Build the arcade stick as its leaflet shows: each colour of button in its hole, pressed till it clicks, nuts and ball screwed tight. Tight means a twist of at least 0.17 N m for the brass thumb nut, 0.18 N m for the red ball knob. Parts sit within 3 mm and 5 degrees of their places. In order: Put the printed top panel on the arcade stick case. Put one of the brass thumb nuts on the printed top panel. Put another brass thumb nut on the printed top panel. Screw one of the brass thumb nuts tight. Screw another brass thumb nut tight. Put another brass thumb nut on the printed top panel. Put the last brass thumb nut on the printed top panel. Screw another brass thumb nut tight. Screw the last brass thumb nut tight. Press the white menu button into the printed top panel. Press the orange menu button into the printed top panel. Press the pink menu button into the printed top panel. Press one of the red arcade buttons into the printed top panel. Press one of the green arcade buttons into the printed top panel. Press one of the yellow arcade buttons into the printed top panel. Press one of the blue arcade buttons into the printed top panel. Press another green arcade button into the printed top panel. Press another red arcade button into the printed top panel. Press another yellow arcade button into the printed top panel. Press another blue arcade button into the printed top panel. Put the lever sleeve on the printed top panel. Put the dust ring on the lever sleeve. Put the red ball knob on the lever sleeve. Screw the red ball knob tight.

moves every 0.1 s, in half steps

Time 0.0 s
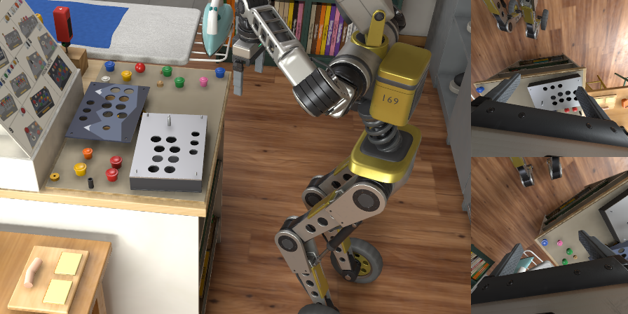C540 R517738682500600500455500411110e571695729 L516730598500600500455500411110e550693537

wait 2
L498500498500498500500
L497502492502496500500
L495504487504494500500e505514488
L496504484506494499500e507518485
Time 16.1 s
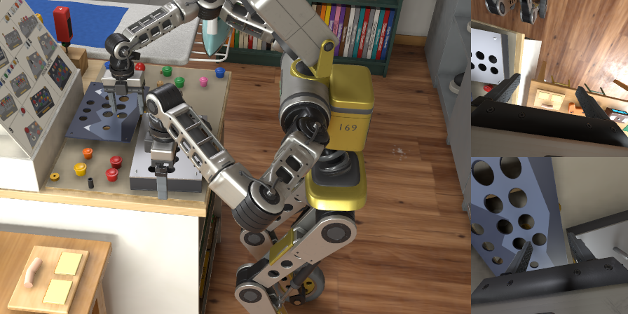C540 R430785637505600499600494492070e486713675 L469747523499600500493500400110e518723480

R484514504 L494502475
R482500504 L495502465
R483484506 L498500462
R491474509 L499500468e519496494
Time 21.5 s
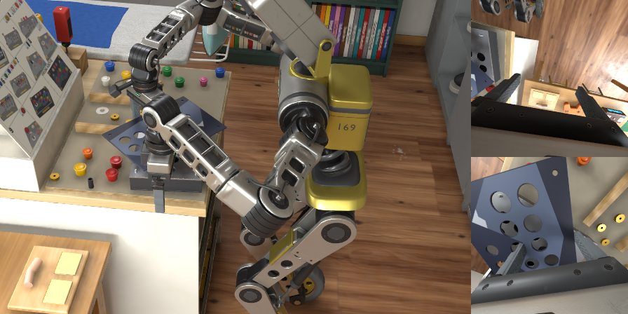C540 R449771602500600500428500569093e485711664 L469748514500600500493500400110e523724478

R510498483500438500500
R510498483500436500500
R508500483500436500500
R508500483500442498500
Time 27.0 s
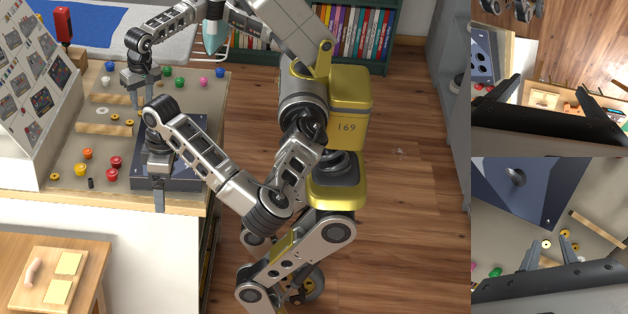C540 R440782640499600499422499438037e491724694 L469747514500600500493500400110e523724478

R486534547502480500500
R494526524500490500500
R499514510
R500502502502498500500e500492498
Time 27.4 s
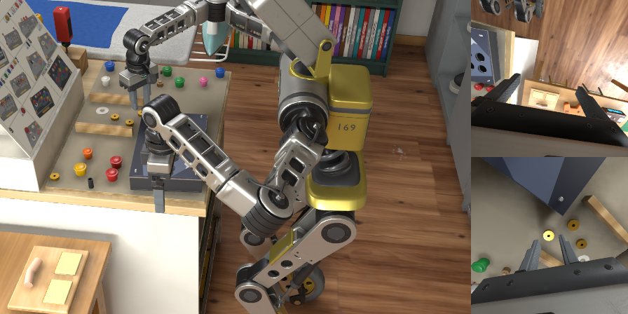C540 R438788650499600500431499428037e492727697 L469747514500600500493500400110e523724478

hold
R498498498500500500500
hold
hold
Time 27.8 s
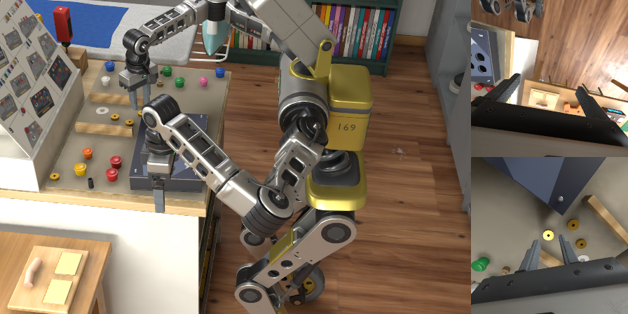C540 R438788650499600500431500427037e492726697 L469748514500600500493500400110e523724478

hold
R502512500
R502524500
R502532502
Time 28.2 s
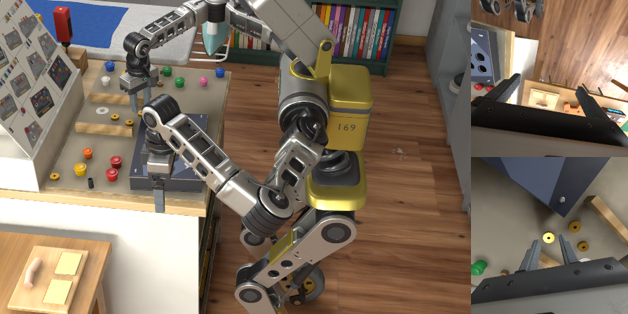C540 R438791650500600500431500427037e492727697 L469748514500600500493500400110e523724478

R502530502
R502528500
R500520500
R500510500
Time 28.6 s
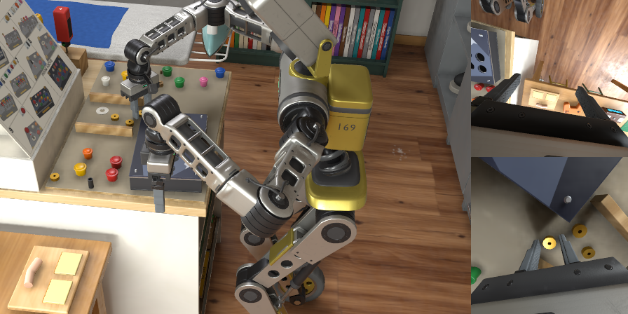C540 R438797650500600500431500427037e492730697 L469748514500600500493500400110e523724478

R500504500
hold
R500500500500502500475
hold
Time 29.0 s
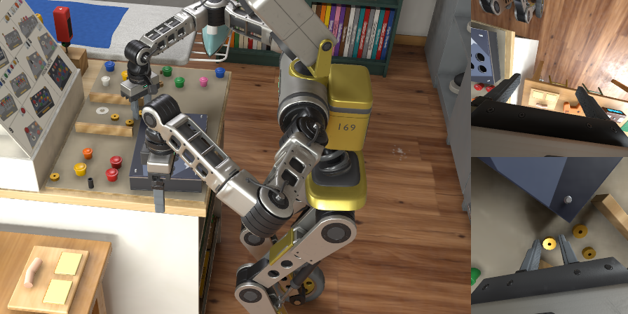C540 R438797650500600500431500428035e492730697 L469748514500600500493500400110e523724478

hold
hold
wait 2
R504478498500496500500
R513452495500490500500
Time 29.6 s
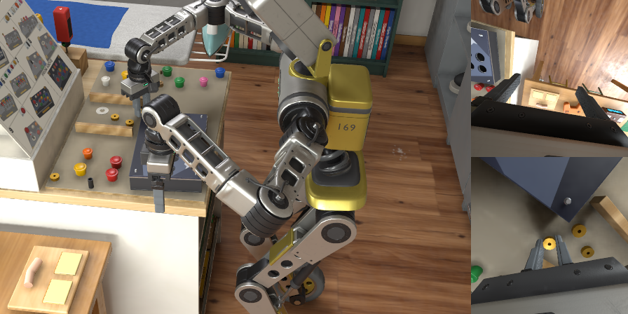C540 R439794649499600500432500426023e492729697 L469748514500600500493500400110e523724478

R542434484500472500500
R573428471500452498500
R592436462500438498500
R602450459500430498500
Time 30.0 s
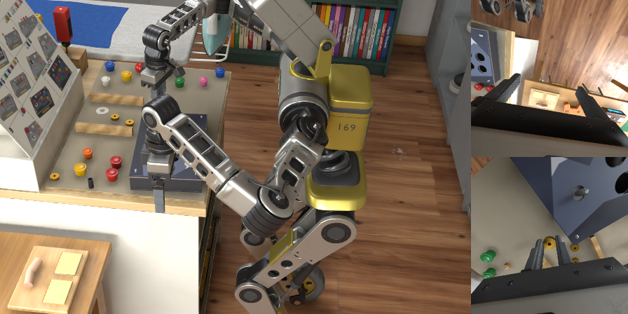C540 R455779643499600500465500407023e496722701 L469748514500600500493500400110e523724478

R608460458500426498500e517474514
R608468458500426498500e512474505
R600476461500432498500
R586482464500442498500
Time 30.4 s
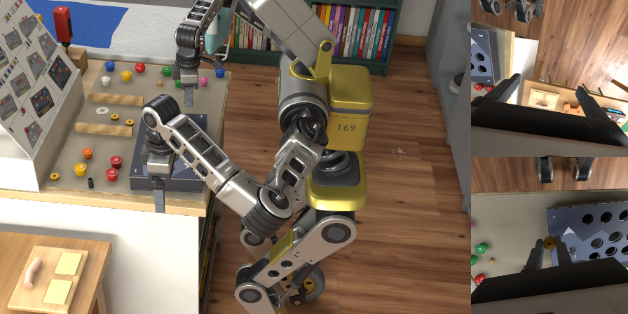C540 R475773635499600500511500401023e499718703 L469748514500600500493500400110e523725478

R563496474500458498500
R538508485500474500500
R517508494500488500500
hold
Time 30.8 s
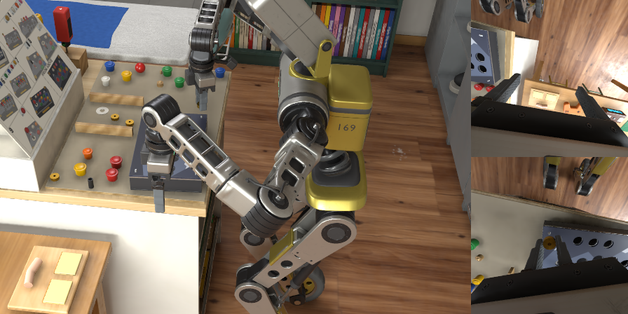C540 R484774631499600500533500405023e498717702 L469747514500600500493500400110e523724478

hold
hold
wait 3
R500518500
R502534502
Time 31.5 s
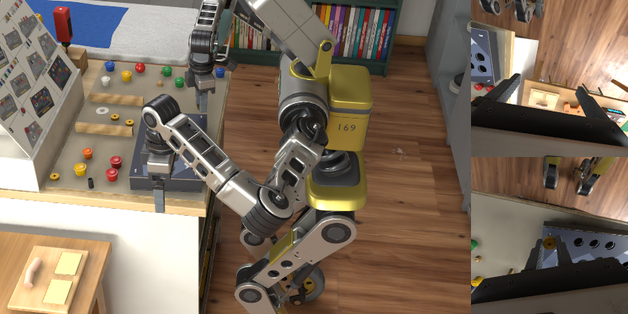C540 R484775631499600500532500405023e498718702 L469747514500600500493500400110e523724478

R502534502
R502526500
R500520500
R500516500
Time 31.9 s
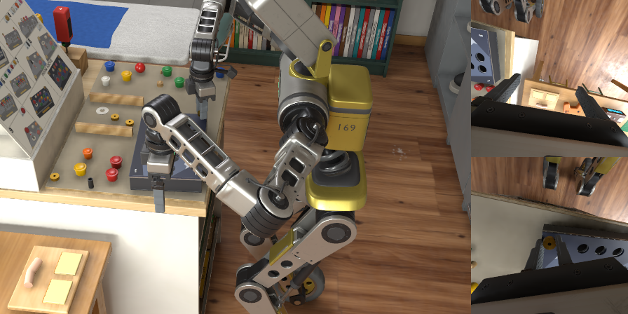C540 R485782631500600500532500405023e497721702 L469748514500600500493500400110e523725478

hold
R500504500
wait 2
R500502500
R500502500500500498510
R500500500
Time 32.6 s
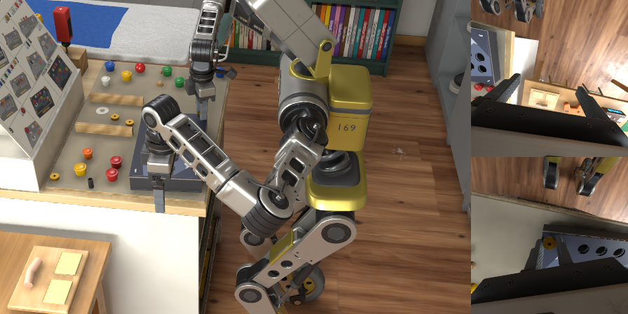C540 R485782631500600500532500405034e497722702 L469748514500600500493500400110e523725478

R500500500500500500500
hold
R500496500
R500478500
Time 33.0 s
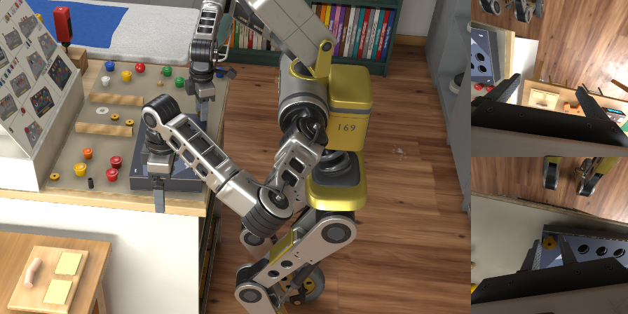C540 R485782631500600500532500405033e497722702 L469748514500600500493500400110e523725478

R500458500e506472499
R500438500
R500426500
R500438500
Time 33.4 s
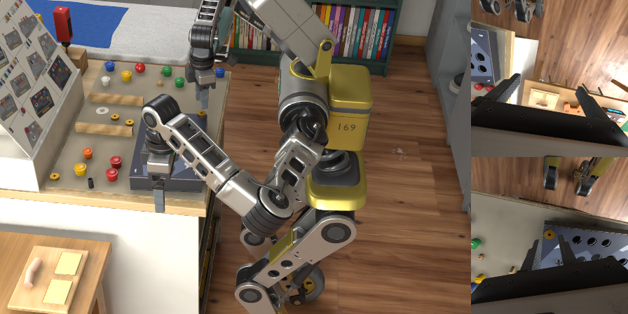C540 R485769631500600500532500405033e499715702 L469747514500600500493500400110e523724478

R500460500
R500482500
R500494500
hold
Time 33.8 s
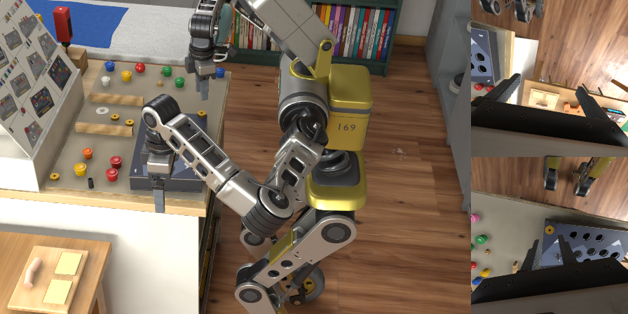C540 R485764631500600500532500405033e499713702 L469748514500600500493500400110e523724478

hold
B500500499
B500500491
B500500477
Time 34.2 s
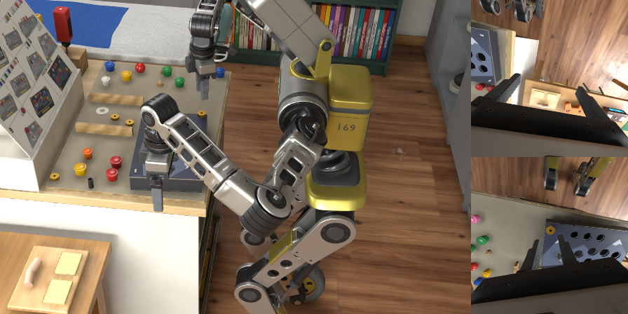C540 R485764633500600500531500405033e500713702 L467748515500600500491500400110e522724479

L498500502 B500500461
B500500448
R502500502 B500500438
L500500502 B500500433
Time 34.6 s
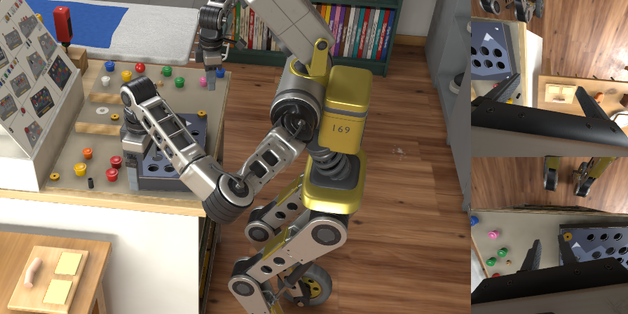C540 R492764646500600500514500401033e516713711 L454748533500600500475500403110e504724486

B500500432
B500500435
B500500442
B500500454
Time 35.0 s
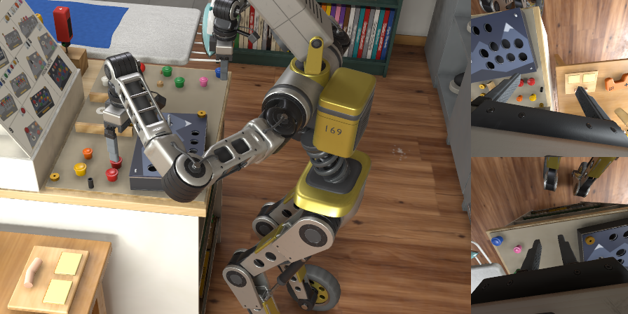C540 R501764659500600500496500400033e538713718 L443748555500600500457500410110e482724501

B500500469
L500500498 B500500485
R498500498 L500500496
hold
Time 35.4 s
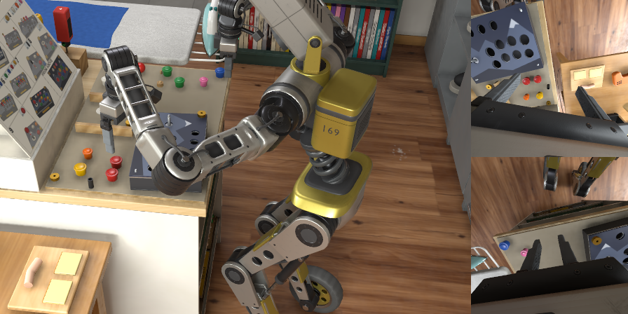C540 R503764661500600500491500400033e545713720 L441748560500600500453500412110e476724506

hold
hold
L484512504502496502460
L465524511502492504460
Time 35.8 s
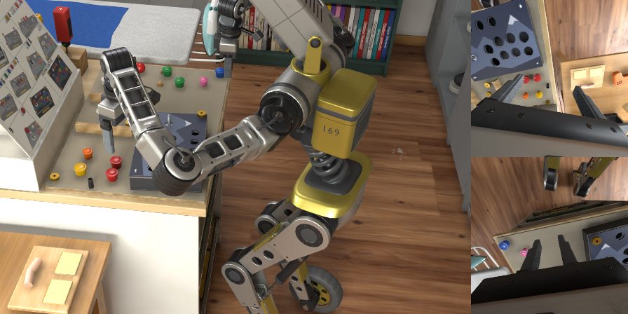C540 R503764661500600500491500400033e545713720 L438749560499600501455500411083e476724505

L442542517503488506460
L422554523505482511467
L409564526507480515500
L405568527507478515500
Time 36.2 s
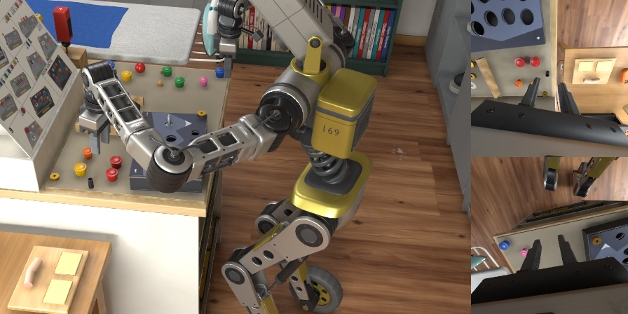C540 R503764661500600500491500400033e545713720 L421761565491600503467500405037e472726510

L403568527505478514500
L403568527504478516500e470504537
L403566527504478516500
L405564525503478514500
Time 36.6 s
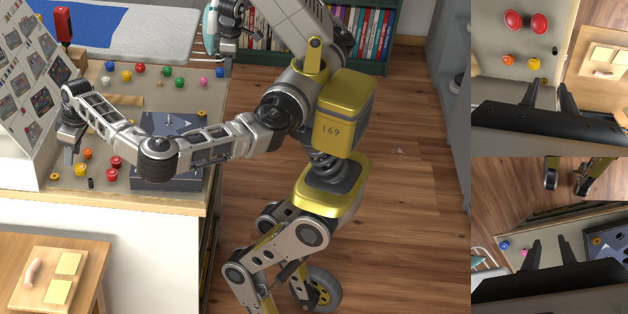C540 R503764661500600500491500400033e545713720 L400776571480598504484500401037e465727518

L420560523503482514500
L436552516503486512500
L459540510501490508500
L477530506
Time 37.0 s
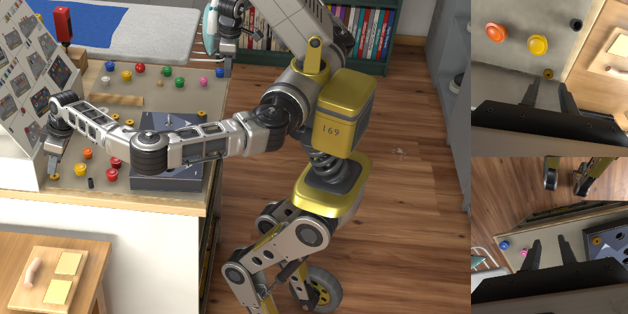C540 R503764661500600500491500400033e545713720 L388786574473596502493500400037e460731528

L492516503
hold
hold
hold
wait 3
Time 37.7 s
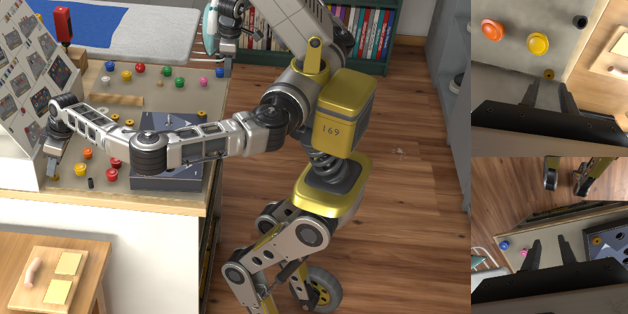C540 R503764661500600500491500400033e545713720 L388788575473596502493501400037e459732528

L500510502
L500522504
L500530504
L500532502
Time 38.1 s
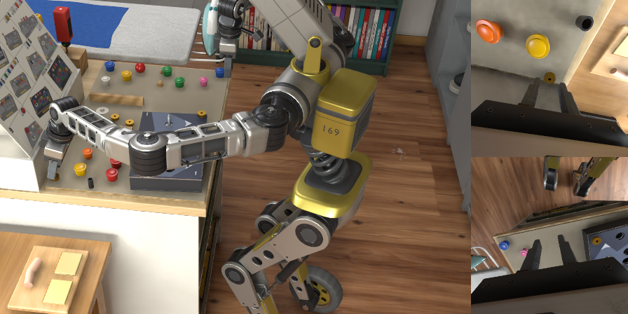C540 R503764661500600500491500400033e545713720 L388792575473596502493500400037e459733529

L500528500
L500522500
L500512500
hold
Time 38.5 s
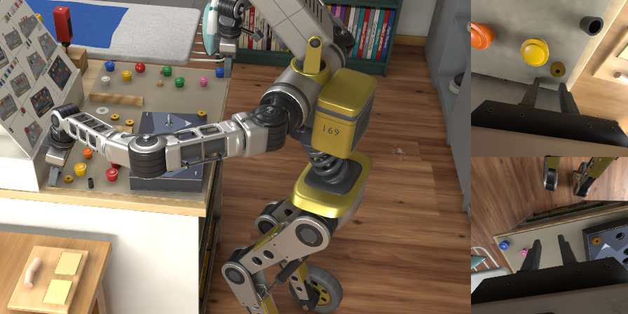C540 R503764661500600500491500400033e545713720 L388796575473596502493500400037e459735529

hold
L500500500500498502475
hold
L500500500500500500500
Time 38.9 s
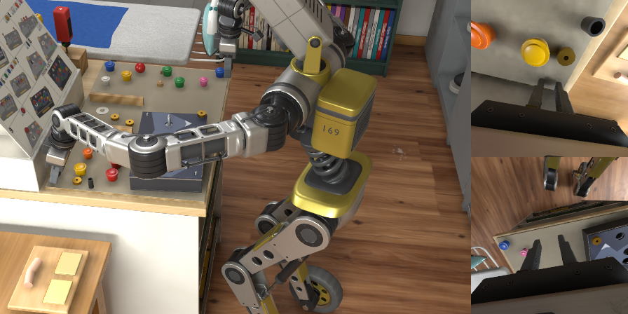C540 R503764661500600500491500400033e545713720 L388797575472596502494500400022e459735529

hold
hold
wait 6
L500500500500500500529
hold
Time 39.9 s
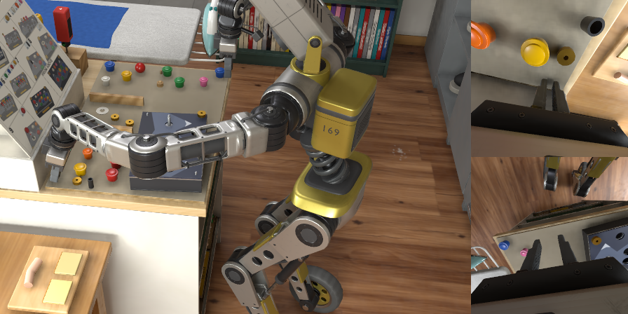C540 R503764661500600500491500400033e545713720 L388796575472596502493500400014e459735529

hold
hold
L500490500
L500474500
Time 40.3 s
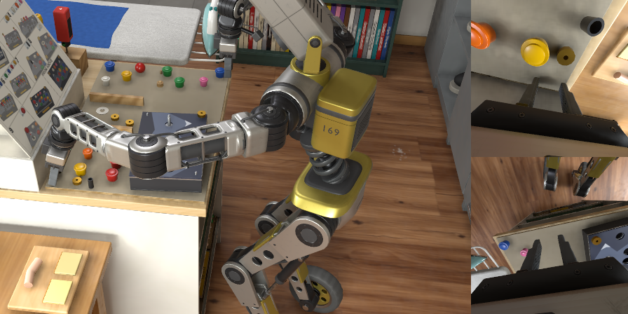C540 R503764661500600500491500400033e545713720 L388796575472596502493500400041e459735529

L500456500
L500446500
L500446500
L500458500
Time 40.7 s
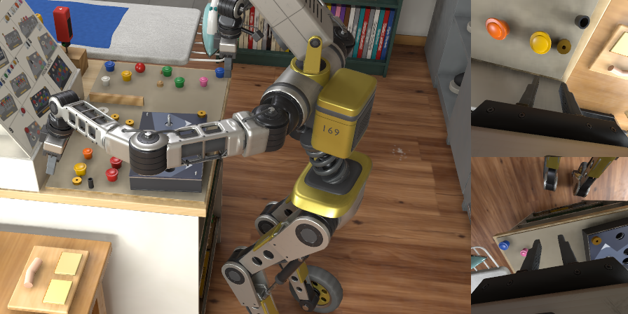C540 R503764661500600500491500400033e545713720 L388785575472596502493501400041e459731529

L500472500
L500488500
hold
L500500500
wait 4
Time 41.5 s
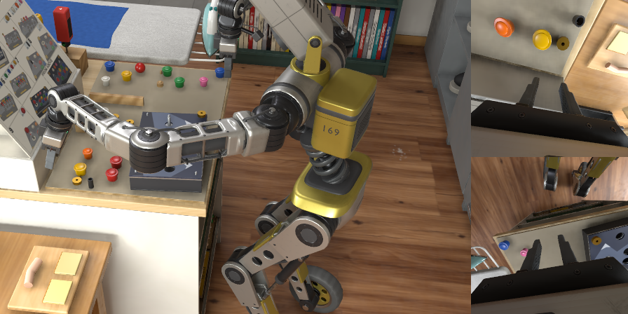C540 R503764661500600500491500400033e545713720 L388781575472596502493500400041e459730529

L502502498500486498496
L508502497500470496500
L514504495501452492500
L517504494503438490500
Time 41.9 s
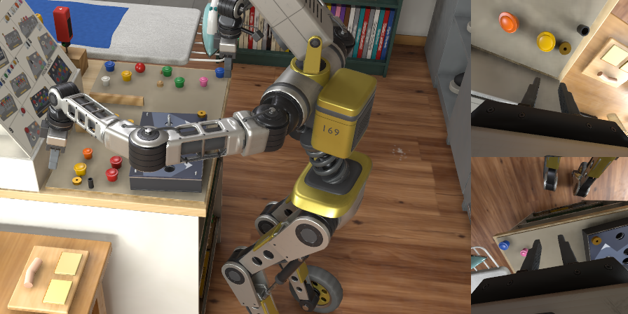C540 R503764661500600500491500400033e545713720 L390782575475597497515501401037e459730530

L519504494503432490500e494488518
L521504494503432490500e495492516
L521504494505430492500e495500512
L520506496507430493500e495502510
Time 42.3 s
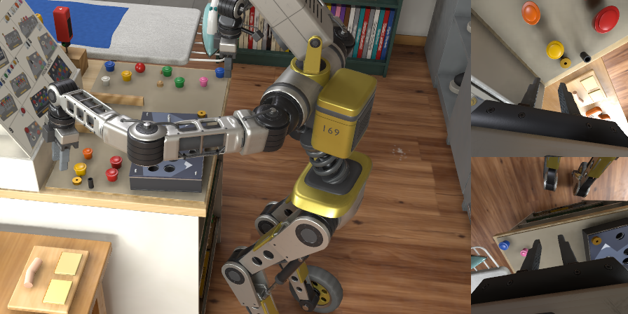C540 R503764661500600500491500400033e545713720 L394783573486598490562501422037e457729533

L520506496507430493500
L520504496509430493500
L520504496509430495500
L518504498508430497500
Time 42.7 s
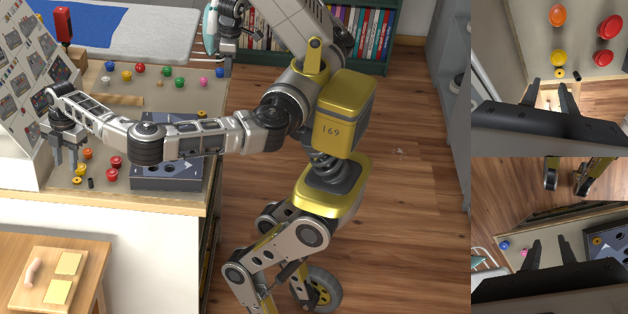C540 R503764661500600500491500400033e545713720 L398784572496599491593501465037e457729533

L518504500510430497500
L518506500510430499500
L516508498510436501500
L514508499508444501500
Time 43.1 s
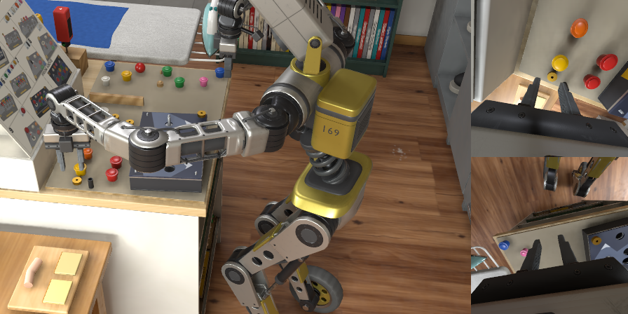C540 R503764661500600500491500400033e545713720 L402785572500600497599501515037e459731529

L510514499506460501500
L506518501504476500500
L502514500502488500500
L500504500
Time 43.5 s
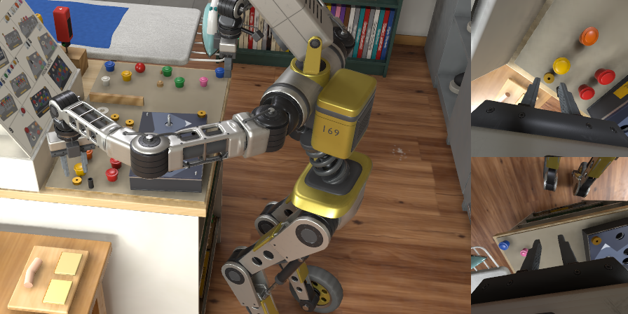C540 R503764661500600500491500400033e545713720 L404788572500600500593500536037e460732527

hold
hold
hold
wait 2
L498512500
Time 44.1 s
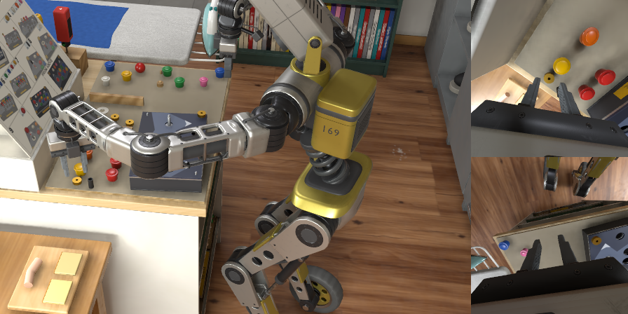C540 R503764661500600500491500400033e545713720 L404788572500600500593500536037e460732527

L498524500
L500532500
L500532500
L500526500
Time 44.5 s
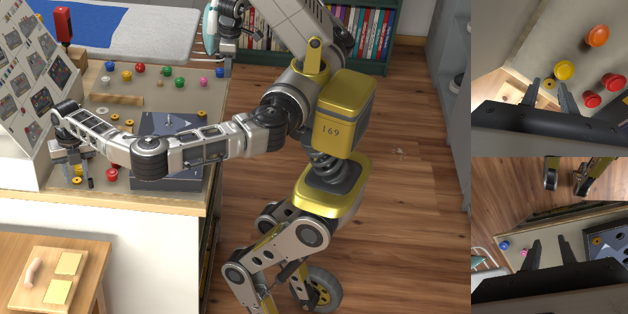C540 R503764661500600500491500400033e545713720 L403795572500600500593500536037e460734527

L500520500
L500512500
hold
hold
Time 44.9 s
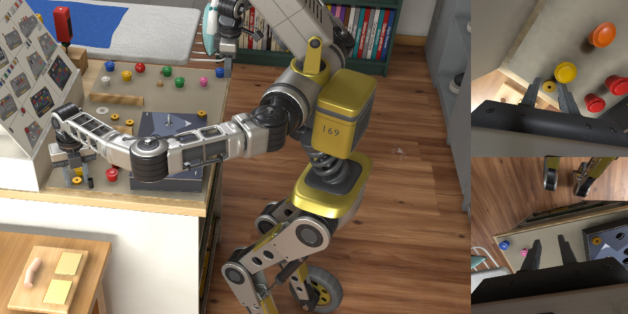C540 R503764661500600500491500400033e545713720 L403797572500600500593500536037e460735527

L500500500500500500475
hold
hold
hold
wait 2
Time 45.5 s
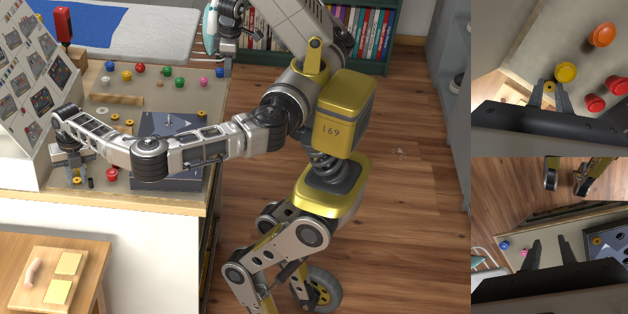C540 R503764661500600500491500400033e545713720 L403797572500600500593500536022e460735527

R489504485500488500503 L500480500500498500500e500484502
R479510466500474500500 L506458499500490500500
R465518447500456500500 L520444498500462500500
R454522431500444500500 L536442497500434498500
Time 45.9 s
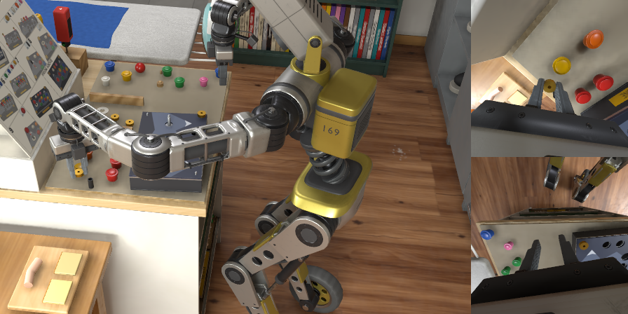C540 R499766654500600500511500401036e537714715 L405789572499600500588501548022e461732525

R449524423500438500500 L546454498500416498500
R451524421500436502500 L552472499500408498500
R455526427500442502500e442510436 L555478497500404498500
R459526440500450500500 L553478497500404498500
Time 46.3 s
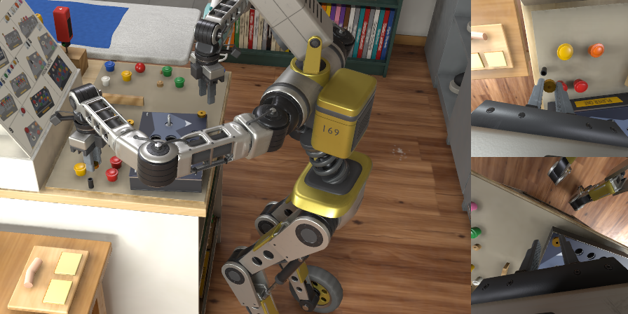C540 R487772636500600501558500418036e522717701 L418781571500600500530500595022e465730518

R474524459500466500500 L553480497500404498500
R486522479498482502500 L552480499500404500500
R495514491 L554478499500404500500
L554478499500404498500e518492480
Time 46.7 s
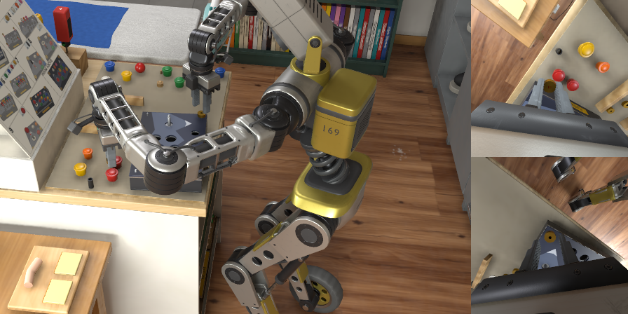C540 R484776631500600500568500426036e517720696 L430776571499600500459499591022e470730512

R500500500500500500500 L553480497500404498500e518488482
L551480497500404498500e518498480
L548484498500412498500e513498487
L542490498500426498500e511500489
